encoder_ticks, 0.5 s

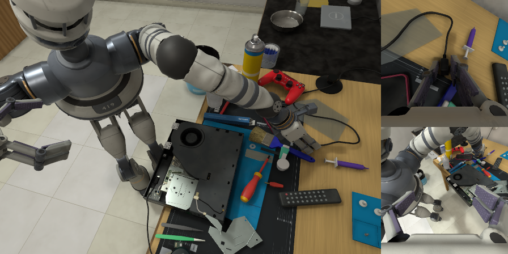R joints 126 50 120 102 146 84 -25, 312 -80 1086, -25 77 -58, 97 19 -16, 120. L joints 143 -7 -44 99 105 -12 144, 500 513 784, 38 54 -75, 92 -34 22, 26. Torso joints 371. Camera 687 77 1440, -54 18 -82, 45 89 -10
3479,2620,3416,3211,3713,3007,1760,120,3677,1964,1552,3179,3244,1917,3692,26,371

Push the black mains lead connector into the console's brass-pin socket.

3479,2620,3416,3211,3713,3007,1760,120,3675,1963,1553,3178,3246,1918,3691,0,371
